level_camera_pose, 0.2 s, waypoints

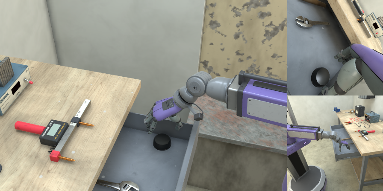R 57 952 910, 2 99 16, -100 3 -9, 80, tips 15 0 122, 21 95 122, 4 95 123, -12 96 120, -28 95 102. Camera 1776, -1 66 75, 100 1 0
R514738478502599516400503491080t500500500i500500500m500500500r500500500l500500500

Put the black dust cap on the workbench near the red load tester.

R514739478501599516400503491080
